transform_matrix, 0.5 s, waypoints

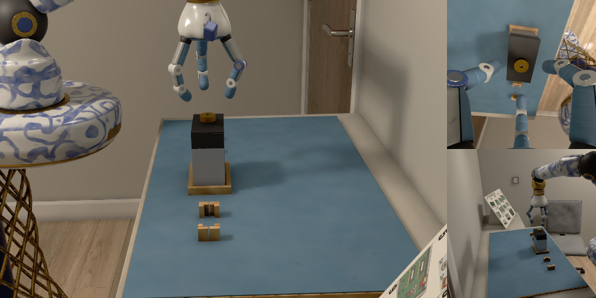R 474 -81 189, 0 0 -100, -99 10 0, 67, tips 0 -42 147, 36 20 146, -36 21 147. Camera 777 -1006 471, -26 89 -38, 96 28 -2
matrix: -0.102 -0.995 0.003 0.474 -0.995 0.102 -0.003 -0.081 0.003 -0.004 -1.000 0.189; gripper: 0.067; thumb: 0.000 -0.042 0.147; index: 0.036 0.020 0.146; middle: -0.036 0.021 0.147

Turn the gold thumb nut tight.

matrix: -0.102 -0.995 0.001 0.474 -0.995 0.102 -0.002 -0.082 0.002 -0.001 -1.000 0.253; gripper: 0.070; thumb: 0.000 -0.043 0.147; index: 0.038 0.021 0.146; middle: -0.038 0.022 0.147
